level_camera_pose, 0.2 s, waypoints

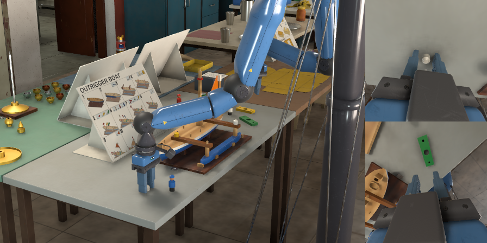R 291 751 2392, -3 100 8, 94 0 35, 32. L -121 888 1781, 0 100 0, 51 0 86, 34. Base. Camera 901, 0 35 94, 100 0 0
R573688848497600508594500535032 L470722695500600500551500586034 B500500500

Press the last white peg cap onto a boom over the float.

L470721695500600500551500586008 B500500499
